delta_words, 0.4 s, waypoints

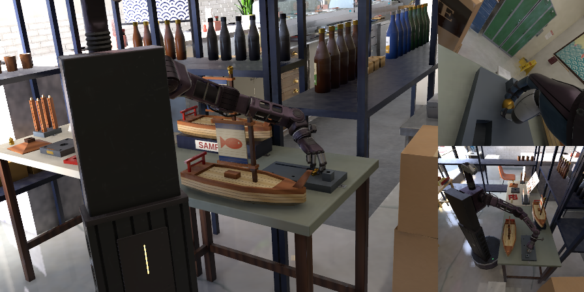R 289 588 1481, 2 98 -18, 44 -17 -88, 18, tips 13 24 104, 20 54 105, 5 55 105, -8 34 52, -18 33 47. Base. Camera 629, -3 30 95, 100 8 0

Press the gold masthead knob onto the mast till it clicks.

R up 9 close 15t500508498i500496499m500496499r500500498l500501498 B500500500
